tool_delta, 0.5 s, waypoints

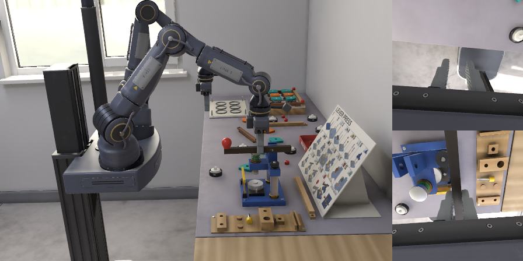R 188 552 1307, 0 100 0, -4 0 -100, 14. L 21 545 1789, 0 100 0, -3 0 -100, 28. Base. Camera 772, -2 34 94, 100 5 0

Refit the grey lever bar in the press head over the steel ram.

R515423487500500500486 L500500500 B500500500
